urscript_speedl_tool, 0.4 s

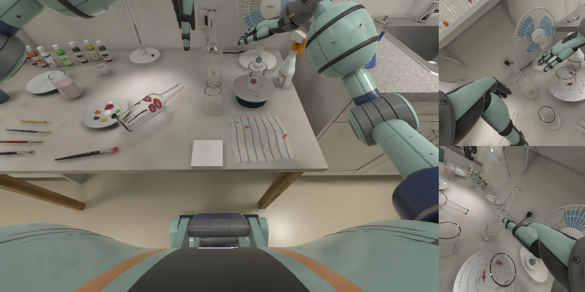R 140 302 588, -6 99 9, -56 -11 82, 37, tips 71 92 80, 26 139 102, 4 149 107, -17 139 103. L -80 190 477, 0 100 0, 1 0 -100, 96, tips 15 12 123, 21 -106 124, 4 -106 125, -13 -107 122. Camera 491, 0 83 55, 100 0 0

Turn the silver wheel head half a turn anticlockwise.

speedl(in_tool([0.000, 0.000, 0.000, 0.00, 0.00, 0.00]), a=5) # right
rq_move(255) # right
set_thumb([-0.023, -0.030, 0.034]) # right
set_index([0.007, -0.044, 0.036]) # right
set_middle([0.001, -0.203, 0.029]) # right
set_ring([0.009, -0.148, 0.043]) # right
speedl(in_tool([0.000, 0.000, 0.000, 0.00, 0.00, 0.00]), a=5) # left
rq_move(0) # left
set_thumb([0.000, 0.000, 0.000]) # left
set_index([0.000, 0.000, 0.000]) # left
set_middle([0.000, 0.000, 0.000]) # left
set_ring([0.000, 0.000, 0.000]) # left
